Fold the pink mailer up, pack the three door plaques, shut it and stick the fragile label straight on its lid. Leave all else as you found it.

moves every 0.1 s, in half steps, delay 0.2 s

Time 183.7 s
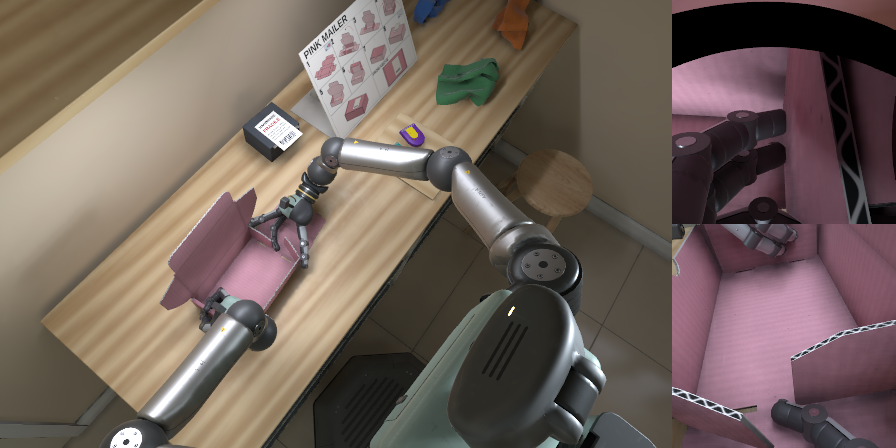C566 R474785358448540424419507559126t500404632i523588640m500601631r477498641e574720380 L439782317442572537446500416007t500519648i523494644m500494645r477510607e436694240

L503524494t500470485i500516491r500508500
Lt500468484r500508499
hold
hold
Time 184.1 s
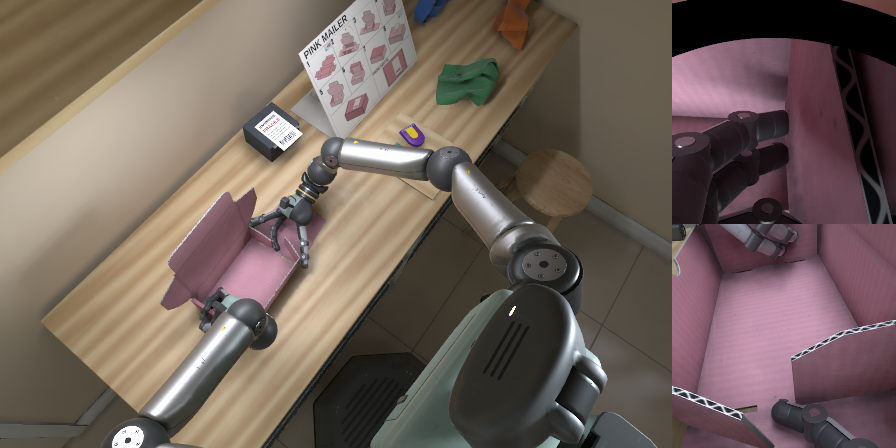C566 R474785358448540424419507559126t500404632i523588640m500601631r477498641e574720380 L439782318442572537446499416007t500521647i523496643m500496644r477512606e436694241

Lt500508499i500506498m500499500r500500506
Lt500517498i500509497
Lt500518498i500512497m500498500
Lt500515499i500511497m500499500r500496509
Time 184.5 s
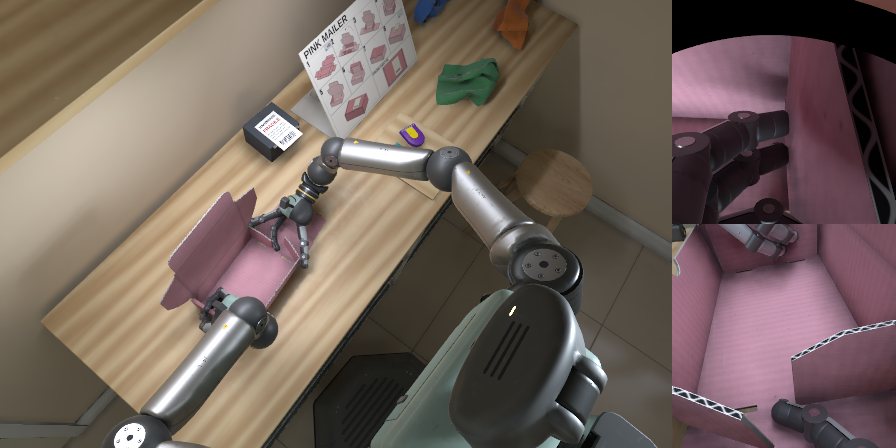C566 R474785358448540424419507559126t500404632i523588640m500601631r477498641e574720380 L439782318441572536446498416008t500523647i523496642m500496644r477513605e436694241

Lt500500501i500511496r500494510
Lt500492501i500510495m500501500r500491512
hold
hold
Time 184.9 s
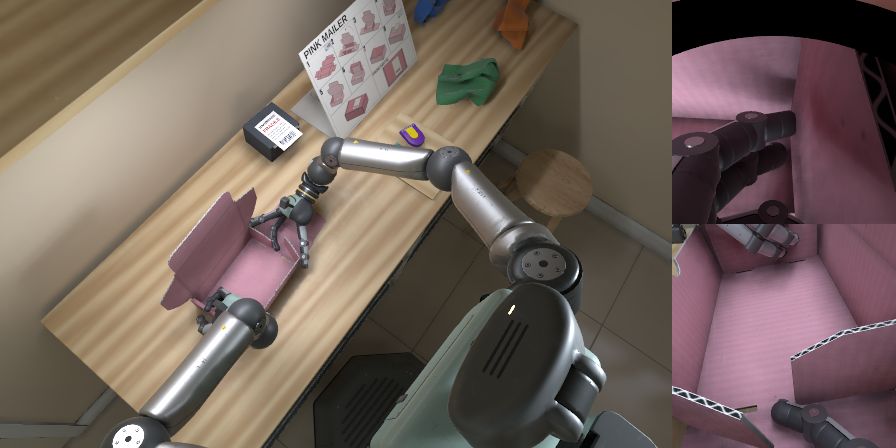C566 R474785358448540424419507559126t500404632i523588640m500601631r477497641e574720380 L439783319442572538445500416026t500538646i523500643m500495644r477514604e436694241

hold
hold
L498526487
L498528487
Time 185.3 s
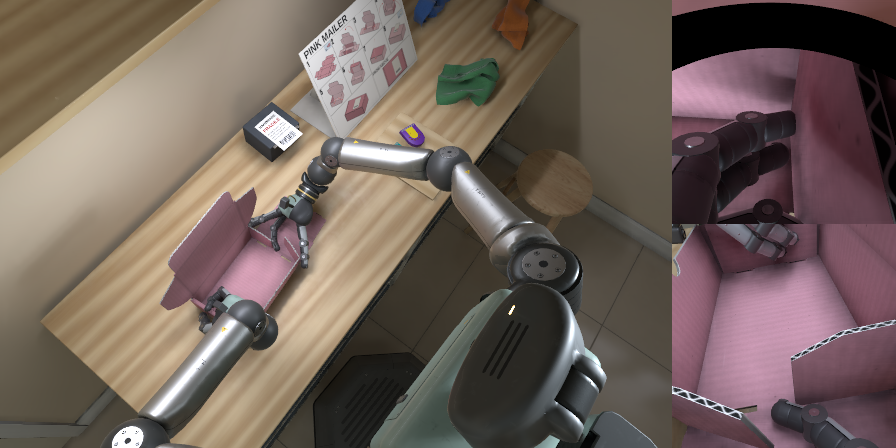C566 R474785358448540424419507559126t500404632i523588640m500601631r477497641e574720380 L439783318442572538445501416016t500530646i523500643m500496644r477512605e436694240

L498528487
hold
L498528486
hold
L498526486
L498520486t500498500i500499499r500501505
L498510486i500498498r500502504
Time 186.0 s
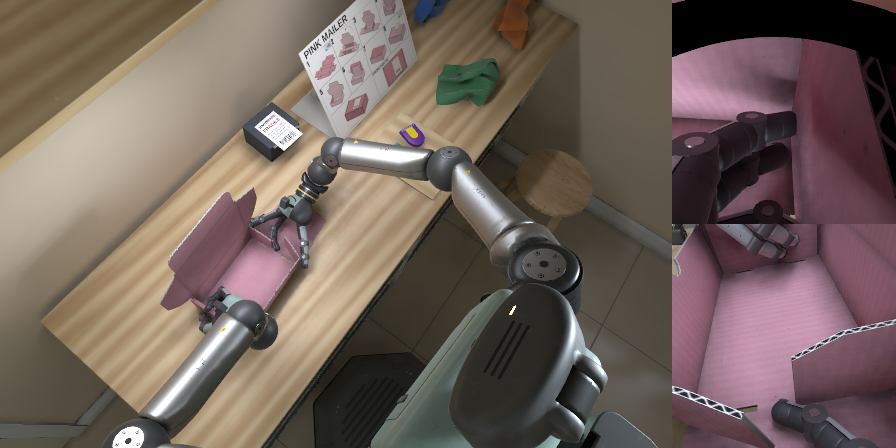C566 R475785358448540424419507559126t500404632i523588640m500601631r477498641e574720380 L439783319442572538445501416016t500530646i523500642m500496644r477512604e436695240

L498502487i500498498
L498496487i500502497r500503504
Li500507496r500504503
L495500491i500512495r500503503
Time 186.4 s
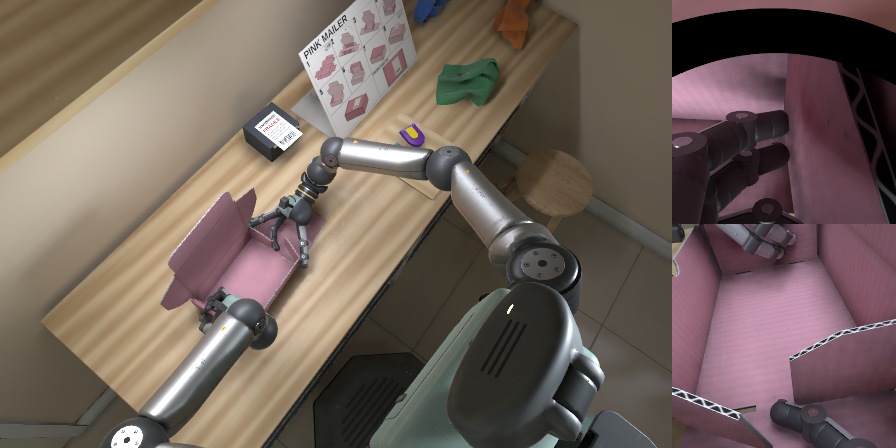C566 R474785358448540424419507559126t500404632i523588641m500601631r477497640e574720380 L439782318443573538445500416014t500528646i523494642m500496644r477512606e436694240

hold
hold
Lt500488499i500500502m500507495r500499505
Lt500485498i500512492m500508494r500497507
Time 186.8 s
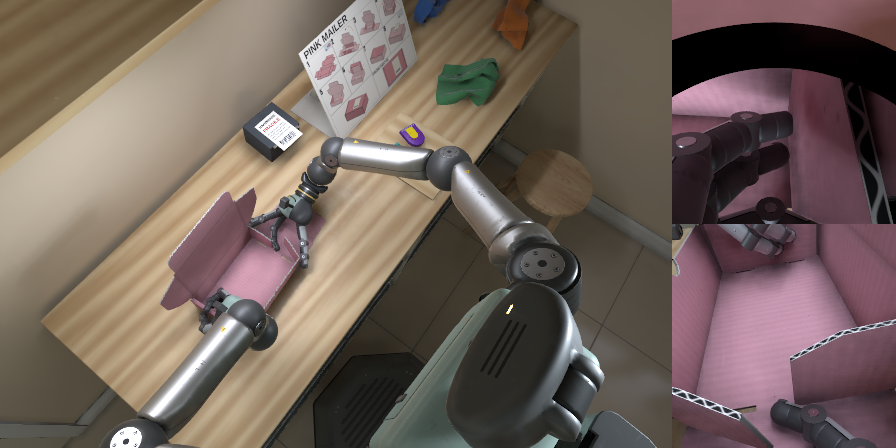C566 R474785358448540424419507559126t500404632i523588641m500601631r477497640e574720380 L439782318442572538445500416014t500528646i523498642m500496644r477514608e436694240

Lt500484498i500513491m500507494r500496508
Lt500477495m500509493r500496508
Lt500475493m500512492r500496508
Lt500472490m500515491
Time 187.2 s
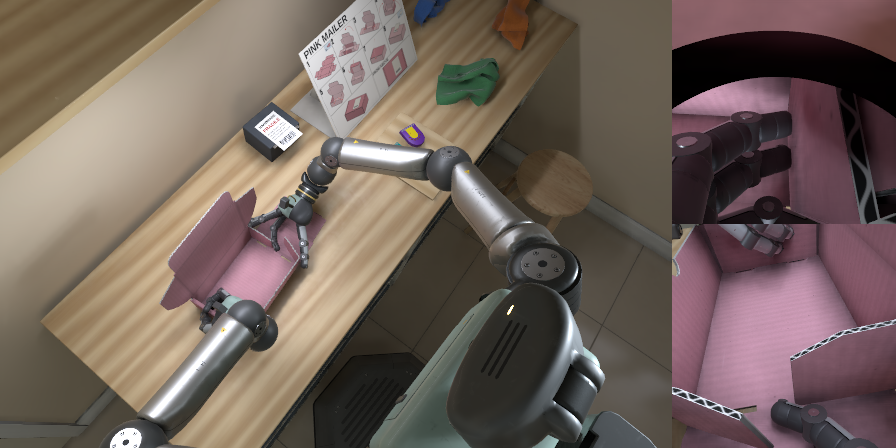C566 R474785358448540424419507559126t500404632i523588641m500601631r477497641e574720380 L439782317442572538445500416006t500523647i523497642m500498641r477513610e436694240

Lt500469486r500499506
L498506498
hold
hold
